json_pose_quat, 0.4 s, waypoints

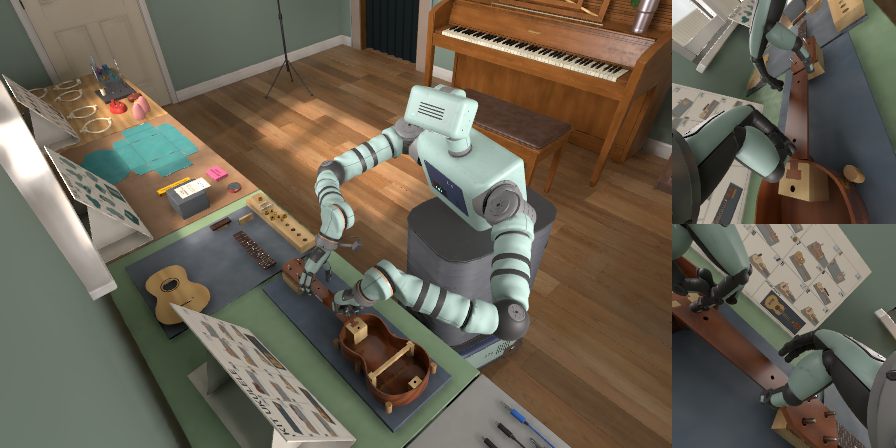R 637 80 91, 2 7 -100, 97 22 3, 53, tips 12 6 104, 20 73 106, 6 72 105. L 611 202 82, 0 -1 -100, -75 66 -1, 0, tips 18 -37 68, 15 -36 103, 5 -37 62. Base. Camera 885 831 1003, -29 -69 -66, -90 44 -7
{"right": {"position": [0.637, 0.080, 0.091], "rotation": [0.014, -0.622, -0.782, -0.031], "gripper": 0.053, "thumb": [0.012, 0.006, 0.104], "index": [0.020, 0.073, 0.106], "middle": [0.006, 0.072, 0.105]}, "left": {"position": [0.611, 0.202, 0.082], "rotation": [0.001, -0.411, 0.912, -0.004], "gripper": 0.000, "thumb": [0.018, -0.037, 0.068], "index": [0.015, -0.036, 0.103], "middle": [0.005, -0.037, 0.062]}, "base": [0.000, 0.000, 0.000]}

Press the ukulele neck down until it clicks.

{"right": {"position": [0.640, 0.082, 0.092], "rotation": [0.014, -0.622, -0.783, -0.030], "thumb": [0.012, 0.007, 0.104]}, "left": {"position": [0.609, 0.204, 0.067], "rotation": [-0.002, -0.411, 0.912, 0.001], "thumb": [0.019, -0.037, 0.068], "index": [0.012, -0.050, 0.107]}}
